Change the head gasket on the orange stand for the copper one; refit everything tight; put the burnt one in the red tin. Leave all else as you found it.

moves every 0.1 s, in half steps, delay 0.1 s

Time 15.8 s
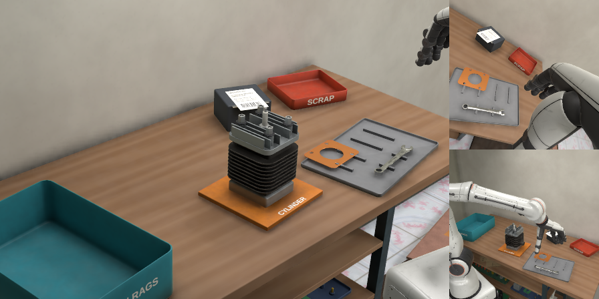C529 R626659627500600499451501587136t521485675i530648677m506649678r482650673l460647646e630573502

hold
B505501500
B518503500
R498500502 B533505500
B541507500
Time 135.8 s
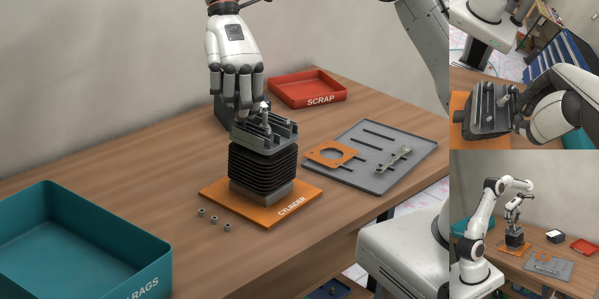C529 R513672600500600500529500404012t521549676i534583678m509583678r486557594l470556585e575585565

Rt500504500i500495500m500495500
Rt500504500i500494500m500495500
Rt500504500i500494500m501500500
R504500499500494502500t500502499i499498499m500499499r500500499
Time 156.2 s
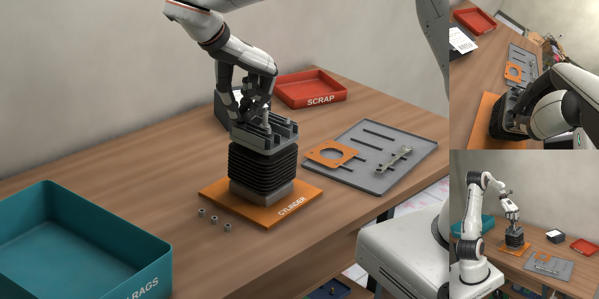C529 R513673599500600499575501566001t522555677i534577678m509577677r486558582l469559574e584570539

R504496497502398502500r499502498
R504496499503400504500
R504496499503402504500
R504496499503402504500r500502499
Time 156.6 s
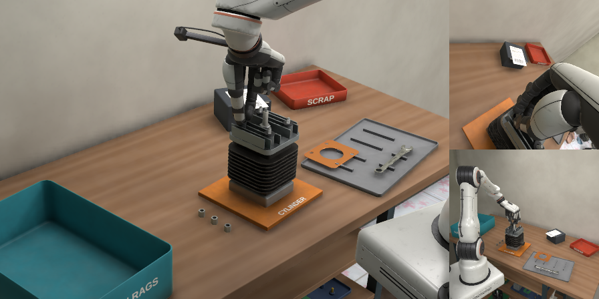C529 R514673599501600499508501600001t522555677i534577678m509577677r486560580l469560572e605563532

R504496499501416504500t500505498i499497499m500498499r500501500
R504494499501430504500t500499500i500499500m500499500r500499500
R502492502501456504500i500501500m500501500r500499500
R502490502t500498500i500501500m500501500
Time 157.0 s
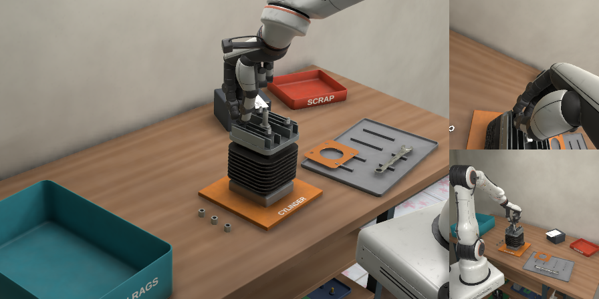C529 R514673599501600499455501589001t522555677i534578678m509578678r486560580l469560572e614562529

R502488500501500504500t500498500i500502500m500502500
R502486500t500498500i500503500m500503500
R502490498498518500500t500496500i500504500m500505500r500499505l501498504
R500494498498544500500i499503500l500498504
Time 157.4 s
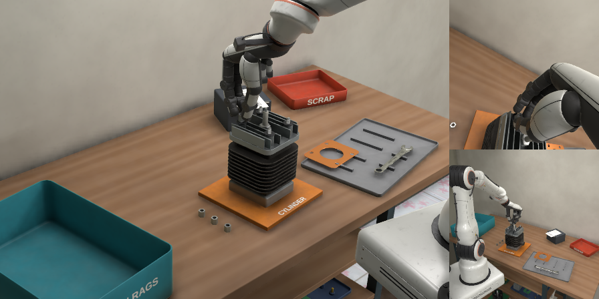C529 R514671599500600500449500586006t522552677i535580678m509580678r486560580l469559572e617562527

R500498500500568500500i499502500r500496506l501497508
R498500500500584500500r500499508l500499505
R498502500500594498500i500501500l500500505
R498504500499590496500r500501505l500500502
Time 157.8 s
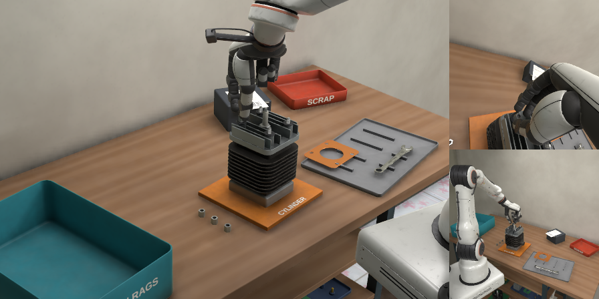C529 R514670599498600500501500600013t522549677i534583678m509584678r486557589l469556580e605563531

R500506500498582498500t500503500i500497500m500497500r500500504l501499504
R500510500498554498500t500505500i500495500m500495500
R502514500500528498500t500505500i500495500m500494500
R504512499500510498500t500505500i500495500m500499500
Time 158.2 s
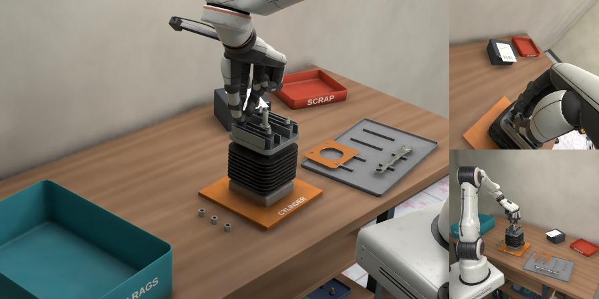C529 R513671599499600500549501587007t522552677i534580678m509581678r486557594l470556584e592567536

Rt500505500i500497500
R502500500t500502499i499498499m500498499
R502498500500496500500t500505498i499497498m500495498r500500497l500500498
R502498500500472500500t500507497i499496498m500494498r500500496l501501496
